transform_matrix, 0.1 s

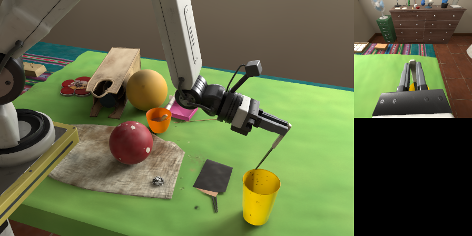R 346 -432 244, 5 -96 -27, -99 -8 10, 12. Camera -277 -435 660, 78 28 -56, 33 -94 0
matrix: 0.121 -0.991 0.051 0.346 -0.264 -0.082 -0.961 -0.432 0.957 0.103 -0.271 0.244; gripper: 0.012

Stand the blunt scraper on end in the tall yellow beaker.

matrix: 0.031 -0.999 0.010 0.331 -0.178 -0.015 -0.984 -0.443 0.983 0.029 -0.179 0.246; gripper: 0.000
